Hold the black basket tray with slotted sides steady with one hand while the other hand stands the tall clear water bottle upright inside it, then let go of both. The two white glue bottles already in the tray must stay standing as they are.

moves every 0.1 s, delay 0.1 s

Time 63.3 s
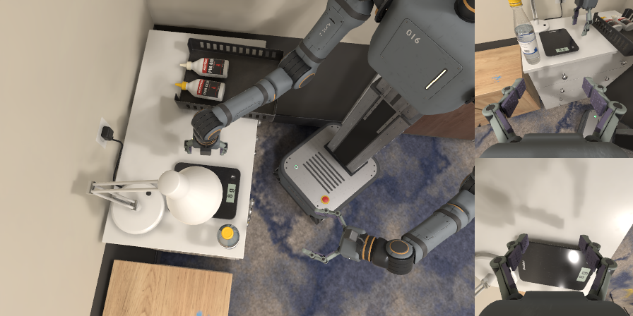C573 R473767340488599503599512500092e544724388 L549746273418547533537500593102e664729299

R496489520512485514489
R497488520512485513500
R497487521513485513490 L501499501
R497487520513485512500
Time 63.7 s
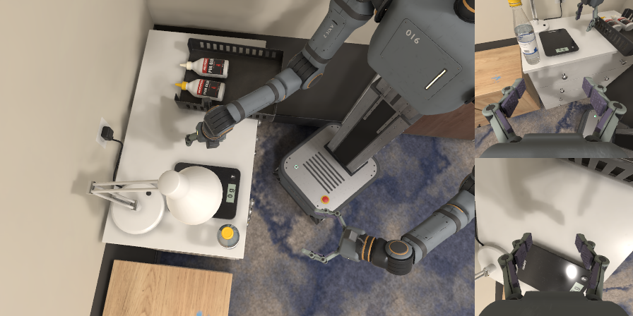C573 R471763347470595512594527521081e551728390 L549746273418547533537500593102e664729299

R498487520513485512489
R498486520512484511500
R499486520512484510490
R499486519512483509500
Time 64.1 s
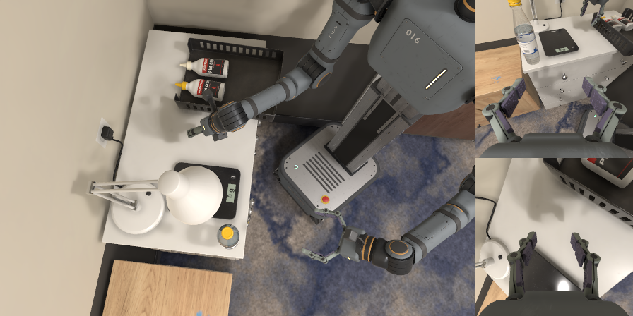C573 R470759354453587518583535544065e558732392 L549746273418547533537500593102e664729299

R500487519513483508490
R501488519513482507500
R502489520513482507490
R503490520513482506500
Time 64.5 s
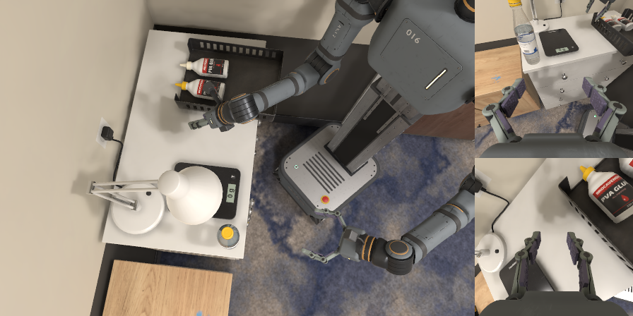C573 R470754360441578519567535566050e565734397 L549746273418547533537500593102e664729299

R503492520514483505490
R504495520515483504500
R506499519515483503496
R507503519514483503500
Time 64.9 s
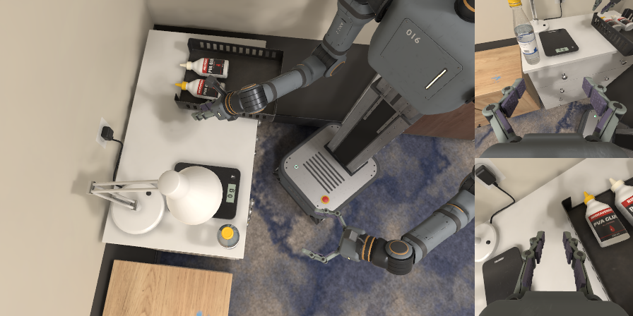C573 R471751367432571518548525584035e570736405 L549746273418547533537500593102e664729299

R508506520514483502500
R509509519514483501500
R508509518513484501500
R507508514510488501500
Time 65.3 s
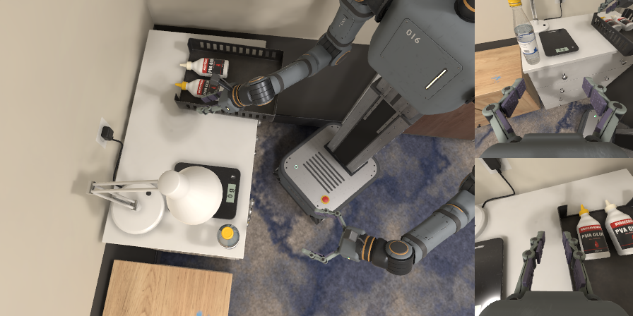C573 R473753374426566515528510595034e575737416 L549746273418547533537500593102e663729299

R505505510507491501500
R503502506504495500500
hold
hold
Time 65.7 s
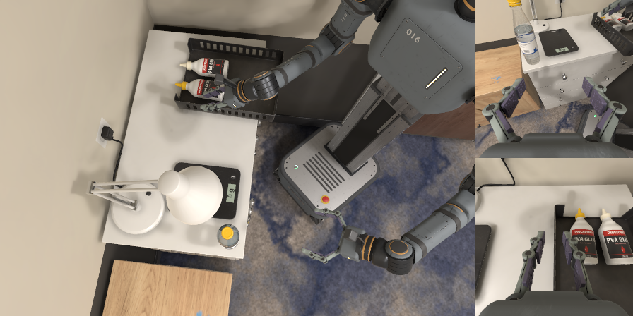C573 R475755378424564512516500599034e578736424 L549746273418547533537500593102e663729299

hold
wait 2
R500500502 L501500501
L500500501
hold
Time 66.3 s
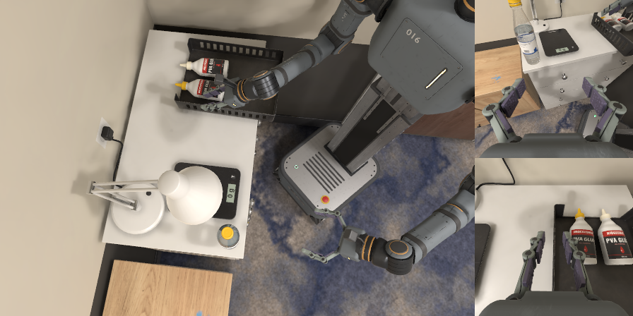C573 R475756378424564512515500599034e578736425 L549746273418547533537500593102e663729299

hold
L501499501
hold
R500501501
R494510501
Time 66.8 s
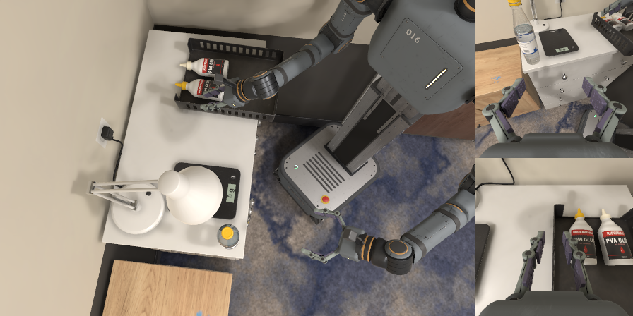C573 R475756378424564512515500599034e577735425 L549746273418547533537500593102e663729299

R488520501500501500500
R485526501
R487526502
R491521503
